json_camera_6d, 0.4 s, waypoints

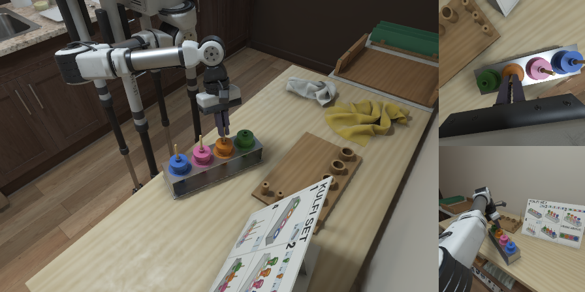R 12 -43 805, 14 86 50, -90 32 -30, 6. Base. Camera 1553, -2 -70 -71
{"arm": {"position": [0.012, -0.043, 0.805], "rotation": [0.414, 0.407, -0.814, -0.900, 0.317, -0.300], "gripper": 0.006}, "base": [0.000, 0.000, 0.000]}

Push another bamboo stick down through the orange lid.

{"arm": {"position": [0.012, -0.039, 0.809], "rotation": [0.414, 0.404, -0.816, -0.900, 0.316, -0.300], "gripper": 0.000}, "base": [0.000, 0.000, 0.000]}
